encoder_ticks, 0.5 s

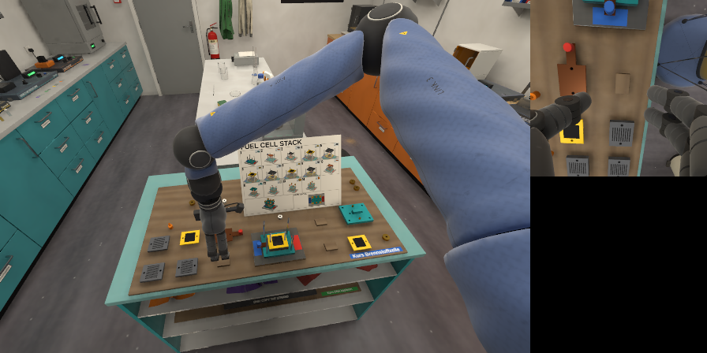R joints 104 7 -111 120 -67 3 16, 533 109 132, -1 -1 -100, -100 -9 1, 68, tips 0 -46 176, 15 44 178, -15 44 178. Torso joints 773. Base. Head -4 42. Camera 141 -8 755, 74 -5 -67, -6 -100 0
3230,2128,783,3409,1284,2082,2226,68,0,-46,176,15,44,178,-15,44,178,773,0,0,2048,2007,2526

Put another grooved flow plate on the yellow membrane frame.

3180,2005,782,3318,1296,2054,2258,68,0,-46,176,15,44,178,-15,45,178,773,0,0,2048,2005,2526
